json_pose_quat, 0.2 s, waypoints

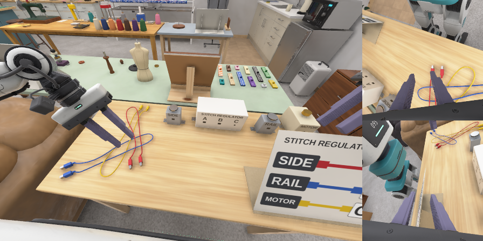R 389 -337 1111, -39 63 -67, 86 -1 -51, 39. L 362 218 998, -6 -46 -89, -54 77 -36, 40. Base. Head 6 48. Camera 148 8 1347, 66 7 -74, 11 -99 0
{"right": {"position": [0.389, -0.337, 1.111], "rotation": [0.400, -0.710, -0.578, -0.054], "gripper": 0.039}, "left": {"position": [0.362, 0.218, 0.998], "rotation": [0.096, 0.264, -0.935, 0.217], "gripper": 0.040}, "base": [0.000, 0.000, 0.000], "head": [0.106, 0.839]}

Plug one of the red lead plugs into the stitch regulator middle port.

{"right": {"position": [0.389, -0.337, 1.110], "rotation": [0.400, -0.710, -0.577, -0.054]}, "left": {"position": [0.354, 0.194, 0.993], "rotation": [0.107, 0.237, -0.948, 0.183]}}
